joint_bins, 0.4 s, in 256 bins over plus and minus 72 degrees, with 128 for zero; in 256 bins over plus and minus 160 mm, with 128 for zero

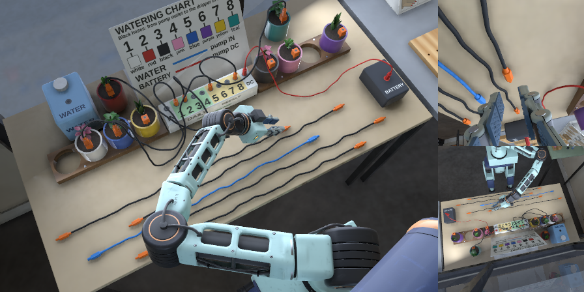R joints -61 93 -70 110 59 42 62, 470 -138 73, 1 -71 -71, 100 1 0, 24. Torso joints 438. Base. Camera 47 268 1200, 36 -18 -92, -45 -89 -1

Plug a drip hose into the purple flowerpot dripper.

134 132 133 125 133 122 126 44 126 128 128 128
